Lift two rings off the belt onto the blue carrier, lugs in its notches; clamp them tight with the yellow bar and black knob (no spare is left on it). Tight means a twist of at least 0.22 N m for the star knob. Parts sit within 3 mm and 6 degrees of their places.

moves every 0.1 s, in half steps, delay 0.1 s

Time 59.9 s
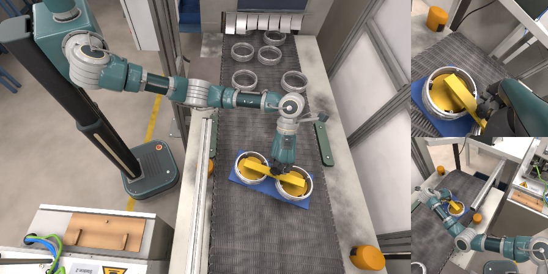C560 R565672325500600500489500401035t515513624i518583626m506544574r490541566l479539559e490640382

R463498514i496501500
R473500523i497498500
R481502527i498495500
R489500531i499493500
R499498531i500492500
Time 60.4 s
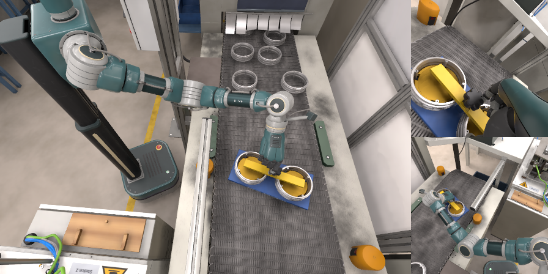C560 R557672329500600500487500401038t515513624i513588625m506544574r490541566l479539559e485646386

R507498530i501491500
R518498524i502491500
R526498518i502492500
R529498508i502495500
R527498499i502498500
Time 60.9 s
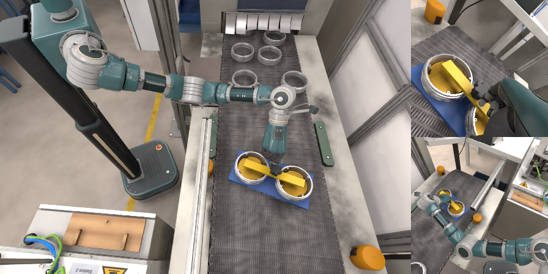C560 R562672335500600500487500401033t515513624i514578625m506544574r490541566l479539559e487644388

R524498492i502500500
R519498483i501503500
R515498476i501504500
R507498472i500505500
R497498472
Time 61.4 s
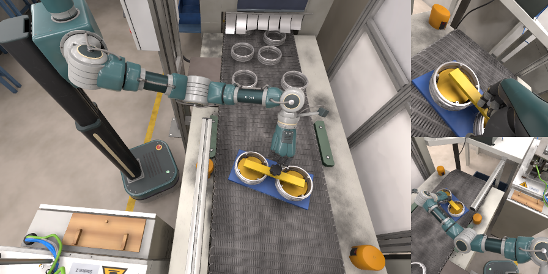C560 R568672331500600500487500401032t515513624i516577625m506544574r490541566l479539559e491638383

R487498473i499505501
R479498476i499507501
R481500485i498509501
Ri497511500
Ri497509500
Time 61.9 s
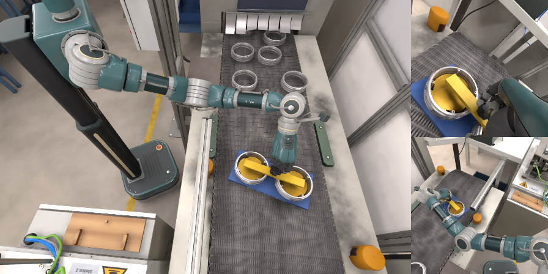C560 R567672326500600500488500401034t515513624i518580626m506544574r490541566l479539559e491640381

R491498502i496504499
hold
R495498504i497499499
Ri498497500
R491496502i498496500
